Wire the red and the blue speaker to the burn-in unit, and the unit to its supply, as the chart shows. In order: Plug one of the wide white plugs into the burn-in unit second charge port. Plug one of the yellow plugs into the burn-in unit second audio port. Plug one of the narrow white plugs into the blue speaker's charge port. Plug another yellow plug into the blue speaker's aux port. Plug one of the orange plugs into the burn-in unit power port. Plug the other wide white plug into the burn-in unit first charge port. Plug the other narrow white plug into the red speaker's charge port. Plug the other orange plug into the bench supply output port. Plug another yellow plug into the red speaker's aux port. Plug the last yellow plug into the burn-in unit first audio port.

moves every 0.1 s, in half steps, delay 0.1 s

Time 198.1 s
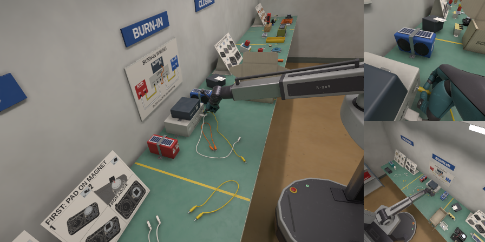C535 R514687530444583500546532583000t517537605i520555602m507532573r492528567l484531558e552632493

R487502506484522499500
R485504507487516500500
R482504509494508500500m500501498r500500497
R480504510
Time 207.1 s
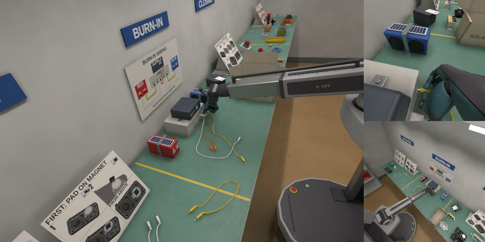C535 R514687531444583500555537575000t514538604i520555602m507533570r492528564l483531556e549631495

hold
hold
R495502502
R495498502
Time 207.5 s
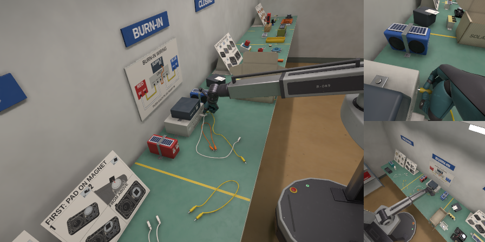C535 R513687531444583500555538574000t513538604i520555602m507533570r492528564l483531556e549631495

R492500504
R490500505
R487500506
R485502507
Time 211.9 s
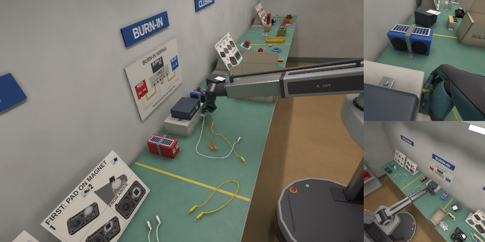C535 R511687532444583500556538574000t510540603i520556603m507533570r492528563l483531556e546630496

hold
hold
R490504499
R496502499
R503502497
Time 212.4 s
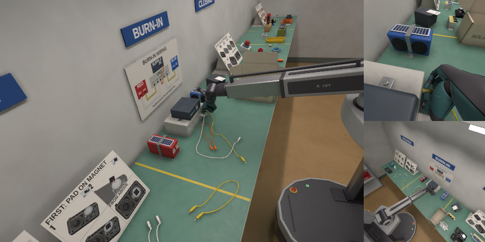C535 R511687532444583500555538574000t511540603i520556603m507533570r492528563l483531556e546630496

R506502496
R505502498
hold
hold
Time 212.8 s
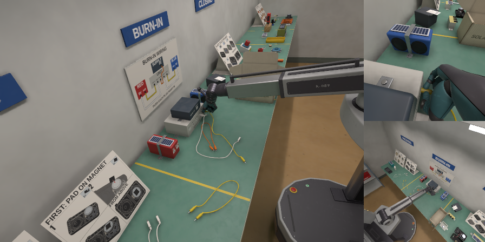C535 R511687532444583499555538575000t512539604i520555603m507533570r492528563l483531556e547630496

hold
Rt508520484i504481484m500500501r500501501l500500502
R503500499t507511492i502491493m500501507r499501505l501500506
R509494499t505498499i499504500m500501513r499503508l500500508
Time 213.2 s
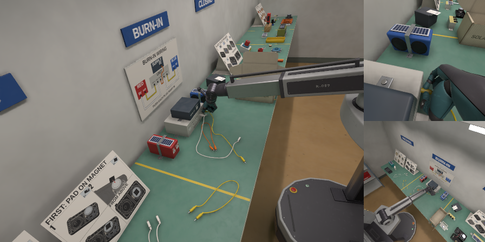C535 R511687532444583499555538575000t512539604i520555603m507533570r492529564l483531557e547630496

R515486499t505492502i499509502m500502509r499502508l500500507
R519474500t504492501i499510502r500501506
R522466499i499507502m500501503r500501503l500501502
R533462496t500498499i499502501m500501503r500501503l500501502
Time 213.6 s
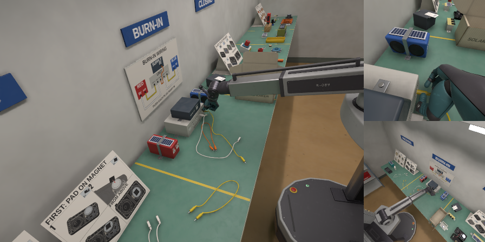C535 R515683531444583500555538575003t518531605i518564605m507535581r492531574l482531565e550627495

R540458495t500500499i500499500m500501503r500500504l500501506
R531462496i500499500m500501503r500500503
R516470497
R504484499m499501503
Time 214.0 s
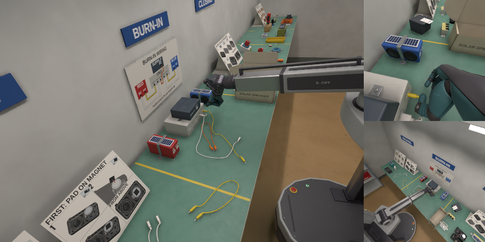C535 R522674530444583500555538575005t518530604i518565605m507536585r492531578l482532570e557619494

hold
R499500502
hold
R500500500501498498500t500498500i500502500
R508502494503490497500
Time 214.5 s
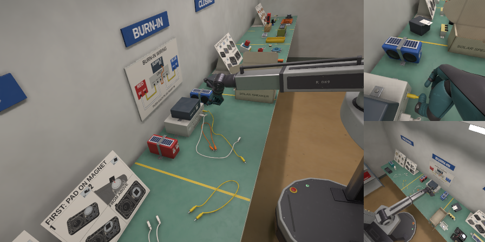C535 R522673530444583499555538575005t518531604i518565605m506536587r492532579l482532570e558618494

R517502489504478493500
R527502482506468489500
R532502479507458486500
R536502476510450482500
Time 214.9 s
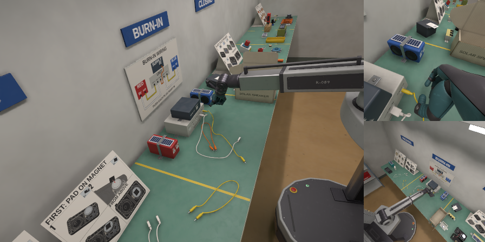C535 R528673526452587491539530587008t518529604i518567605m506536587r492532579l482532570e564618491

R534502474513444481500
R534500474513444479500
R532500475513444479500
R531502477514444477500
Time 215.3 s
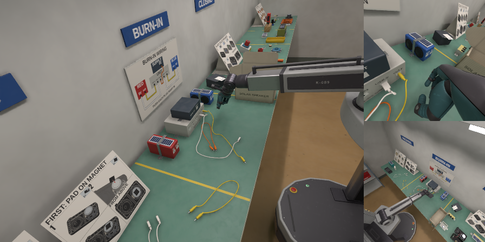C535 R535674521469594484508519598008t518529604i518567605m506536587r492532579l482532570e571618488

R529504478514444477500
R529502478515444475500
R527502476515444475500
R527502476515446475500
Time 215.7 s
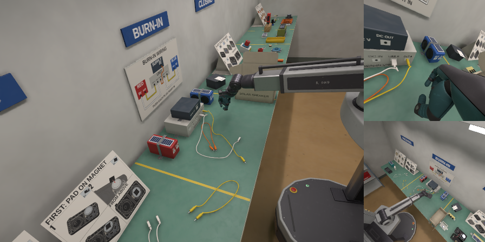C535 R542674516492599487469510594008t518529604i518567605m506536587r492532579l482532570e578617484

R527502477515446475500
R525502477515446474500
R525504477514446471500
R525504477514446471500
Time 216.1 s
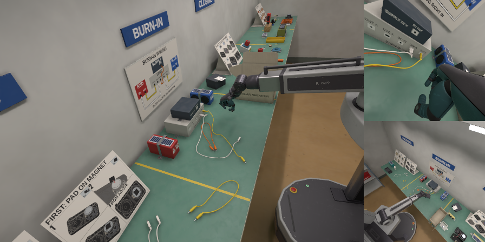C535 R550675511518598501432511572008t518529604i518567605m506536587r492532579l482532570e583617479

R523504476512446470500
R523504476510448470500
R525504477511448468500
R527504477511448468500
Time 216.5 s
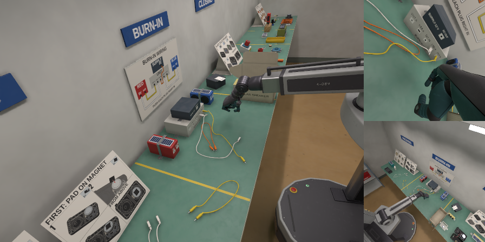C535 R555675507533593518414522546008t518529604i518567605m506536587r492532579l482532570e584617475

R525504477509448467500
R525506477505448466500
R527506477503450465500
R527504477503450465500
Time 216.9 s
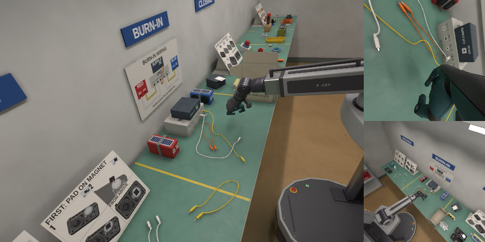C535 R563676502544580541411545509008t518529604i518567605m506536587r492532579l482532570e586617470

R527504477502448465500
R526506479500448464500
R526506479498450463500
R526506479493450464500
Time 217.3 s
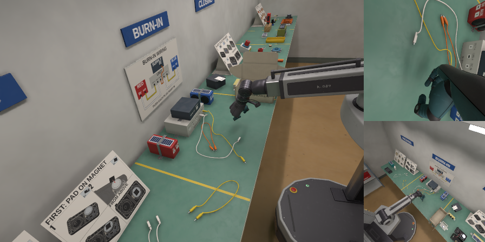C535 R568676498544569558425564481008t518529604i518567605m506536587r492532579l482532570e586617466

R528504480491450463500
R528504480491452463500
R528506480489452464500
R530506481485452463500
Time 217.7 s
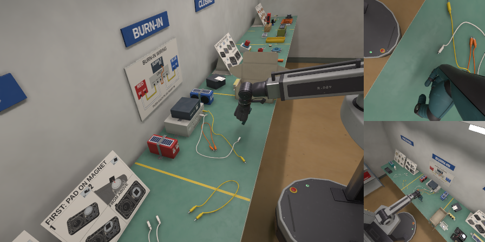C535 R574677494537561570457578454008t518529604i518567605m506536587r492532579l482532570e585618463

R530504481483452464500
R528502480481454464500
R530502481478454465500
R529504483476454466500
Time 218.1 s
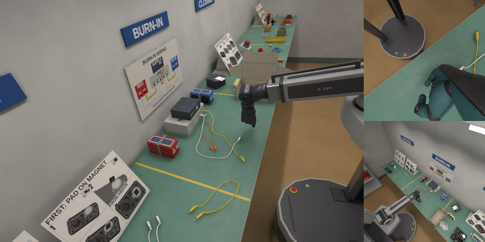C535 R581678489526563573504575434008t518529604i518567605m506536587r492532579l482532570e585620461

R531504483474456466500
R531504483471458467500
R531504483469458468500
R532504481467458467500
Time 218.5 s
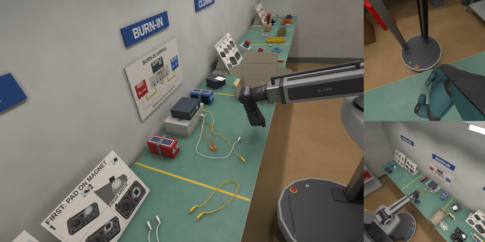C535 R588679484518573566544554428008t518529604i518567605m506536587r492532579l482532570e585622460

R532504481464460469500
R534506482462462470500
R534510482461464472500
R534512482462468474500
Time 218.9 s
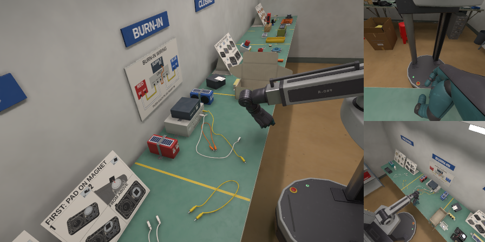C535 R594680480518584552570526434008t518529604i518567605m506536587r492532579l482532570e584625460

R529512484465474478500
R524516487475482485500
R518518491484488490500
R510512495
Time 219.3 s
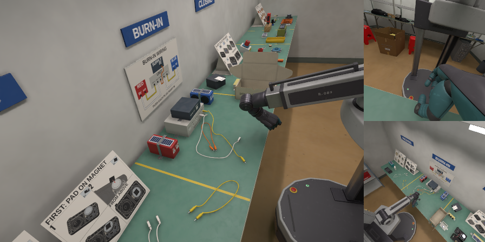C535 R601684475522591535584501445008t518529604i518567605m506536587r492532579l482532570e586631460

hold
R497502501
hold
hold
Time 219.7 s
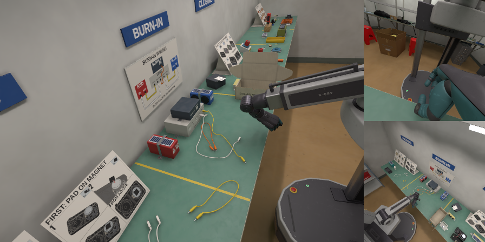C535 R601685475522591534584500445008t518529604i518567605m506536587r492532579l482532570e586632460

hold
B503502500
B511507500
B522514500
B533522500
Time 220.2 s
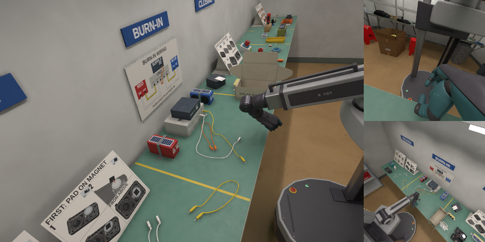C535 R600684475522591534584500445008t518529604i518567605m506536587r492532579l482532570e583632459

B542527500
B547531501
B550533501
B550533500
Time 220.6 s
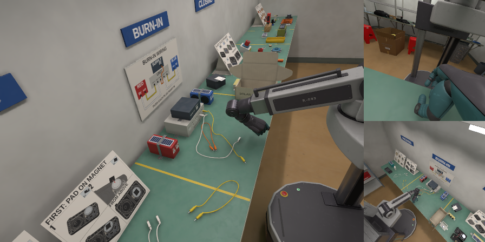C535 R576685467522591534584500446008t518529604i518567605m506536587r492532579l482532570e558632451

B548531500
B542527500
B532521500
B521514500
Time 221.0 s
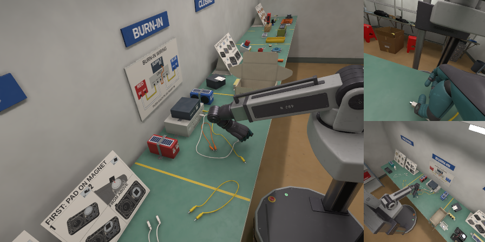C535 R556685460523591535584500446008t518529604i518567605m506536587r492532579l482532570e541631445

B510507500
hold
hold
hold
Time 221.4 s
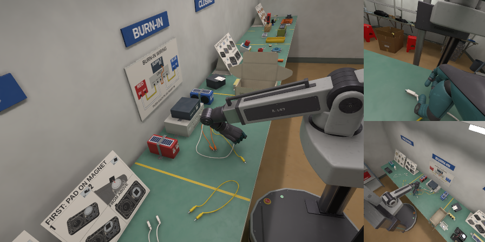C535 R550685458523591534584500446008t518529604i518567605m506536587r492532579l482532570e535632443

hold
R498510518503500503500
R498518535506500508500
R498522542507500511500
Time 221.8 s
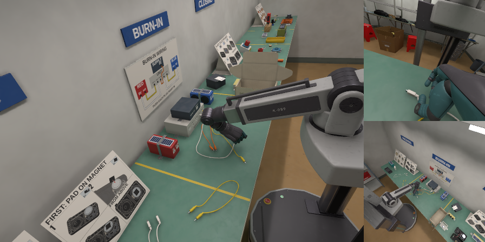C535 R550686460521591536584502445008t518529604i518567605m506536587r492532579l482532570e536632445

R499522540507500511500
R499524527504500508500
R498524512
R499516504
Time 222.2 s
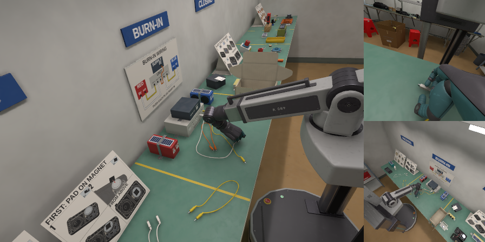C535 R550691467515591539583510446008t518529604i518567605m506536587r492532579l482532570e537635449

hold
hold
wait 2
R497500501
R496500501
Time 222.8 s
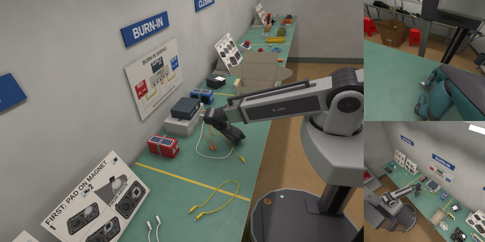C535 R550692467515591539583510446008t518529604i518567605m506536587r492532579l482532570e537636449

hold
hold
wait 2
R500502500502500501500
hold
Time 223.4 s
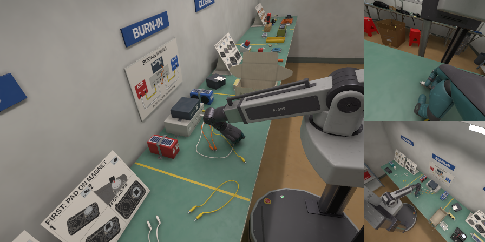C535 R550692467515591539583510446008t518529604i518567605m506536587r492532579l482532570e537636449

R499504502
hold
R497500501i499501501
hold
hold
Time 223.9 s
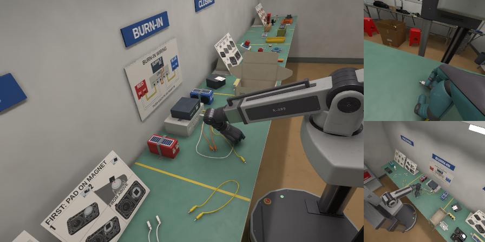C535 R550693467515591540583510446008t518529604i518566605m506536587r492532579l482532570e537636449

hold
Ri499501501
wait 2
R503500499i499502501
R505500498
R506500496499500497500
R508500494
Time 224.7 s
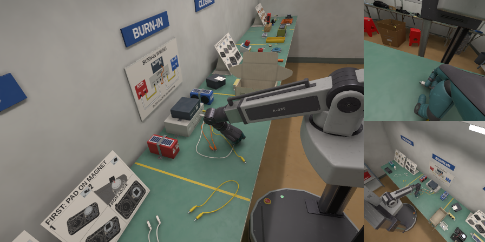C535 R551692467515591540583510446008t518529604i518566605m506536587r492532579l482532570e538636448

R508502494500500500500
R508502494
R508504496i499502500
R508506496
